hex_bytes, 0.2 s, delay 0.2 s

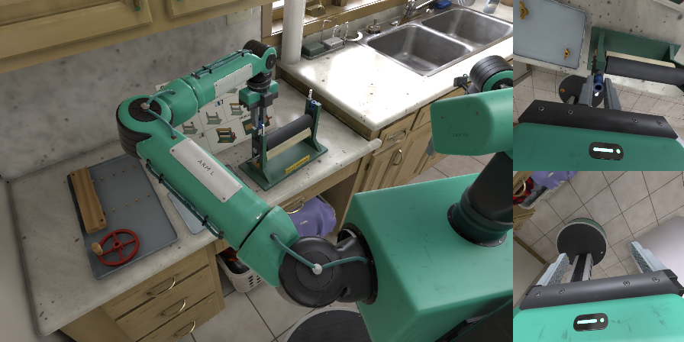R 516 577 625, 0 100 0, 98 0 20, 110. L 5 609 779, 0 100 -1, 77 0 63, 18. Base. Camera 856, 0 73 68, 100 0 0

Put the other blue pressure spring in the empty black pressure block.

800800800800800800000801800899800800800DEC800800800
